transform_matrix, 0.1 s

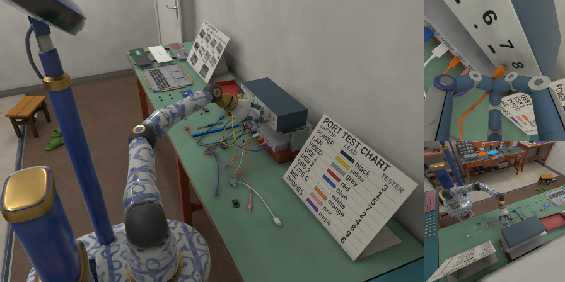R 607 430 977, 78 -11 -62, 21 -88 42, 0, tips 0 -8 133, 4 3 132, -8 6 134. Base. Camera 28 -630 1722, 27 78 -57, 94 -34 -3
matrix: 0.592 0.211 0.778 0.607 0.461 -0.880 -0.112 0.430 0.661 0.425 -0.619 0.977; gripper: 0.000; thumb: 0.000 -0.008 0.133; index: 0.004 0.003 0.132; middle: -0.008 0.006 0.134
base: 0.000 0.000 0.000

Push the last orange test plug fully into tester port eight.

matrix: 0.592 0.210 0.778 0.616 0.460 -0.881 -0.113 0.429 0.662 0.424 -0.618 0.977; gripper: 0.017; thumb: 0.000 0.012 0.116; index: -0.019 -0.010 0.107; middle: 0.017 -0.010 0.106
